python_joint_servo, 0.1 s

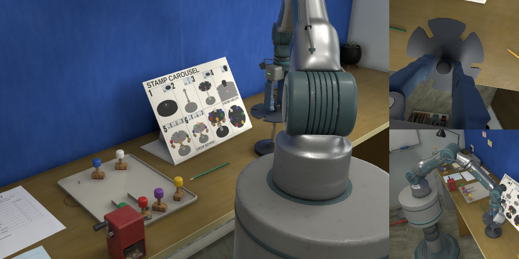R joints 41 52 82 0 46 140, 516 -418 173, -1 0 -100, 0 -100 0, 41. Torso joints 260. Base. Camera -465 636 755, 74 -52 -43, -58 -81 -1
arm.servo_j([0.708, 0.903, 1.437, -0.006, 0.807, 2.435])
arm.gripper.move(0.041)
torso.move(0.260)
base.move(0.000, 0.000, 0.000)

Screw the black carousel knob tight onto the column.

arm.servo_j([0.697, 0.912, 1.415, 0.000, 0.816, 1.902])
